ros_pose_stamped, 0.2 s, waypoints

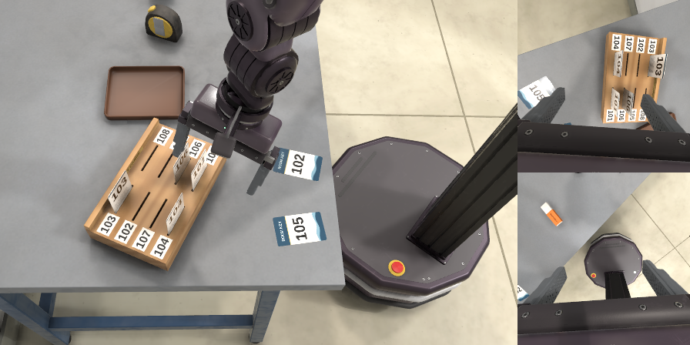R 372 56 210, 0 0 -100, 0 -100 0, 110. L 249 575 168, 11 25 -96, 95 26 18, 110. Camera 4 845 798, 27 -42 -87, -78 -63 6
right_pose: {position: {x: 0.3717, y: 0.0556, z: 0.2103}, orientation: {x: 1.000, y: -0.001, z: -0.001, w: 0.001}}
right_gripper: {position: 0.1100}
left_pose: {position: {x: 0.2488, y: 0.5746, z: 0.1682}, orientation: {x: -0.594, y: -0.793, z: -0.135, w: 0.031}}
left_gripper: {position: 0.1100}

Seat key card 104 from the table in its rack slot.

finished: true
